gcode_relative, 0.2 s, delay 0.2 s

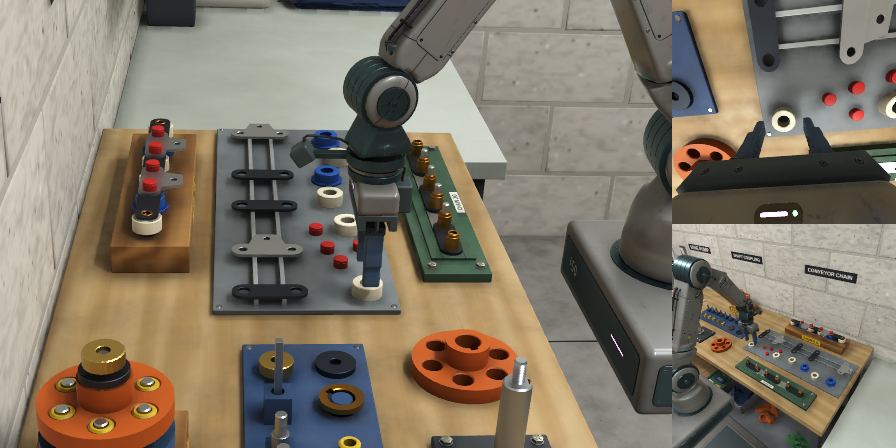R 474 56 43, 0 0 -100, 0 -100 0, 54. Base. Camera 643 1259 698, -9 -89 -44, -100 8 5

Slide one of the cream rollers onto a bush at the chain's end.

G91 G1 X0.0 Y0.2 Z-9.2
